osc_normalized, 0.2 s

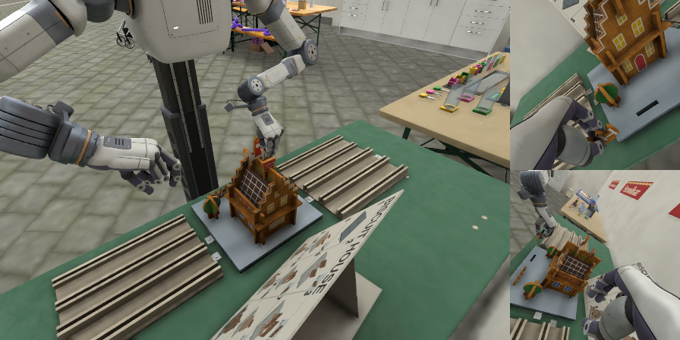R 477 -286 274, 6 21 -98, 25 94 22, 32, tips 15 23 124, 23 70 126, 7 70 126, -10 40 66, -21 39 60. L 309 117 76, 1 -1 -100, -100 0 -1, 2, tips 15 -36 124, 24 -53 125, 6 -53 125, -10 -42 56, -22 -42 51. Base. Camera 914 -356 618, -64 44 -63, 59 81 -4

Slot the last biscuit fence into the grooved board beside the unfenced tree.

[0.000, 0.000, 0.000, 0.000, 0.000, 0.000, 0.33, 0.000, 0.000, 0.000, 0.000, 0.000, 0.000, 0.000, 0.000, 0.000, 0.000, 0.000, 0.000, 0.000, 0.000, 0.000, 0.081, -0.272, -0.015, 0.000, 0.000, 0.000, 1.00, 0.000, 0.000, 0.000, 0.000, 0.000, 0.000, 0.000, 0.000, 0.000, 0.000, 0.000, 0.000, 0.000, 0.000, 0.000, 0.000, 0.000, 0.000]
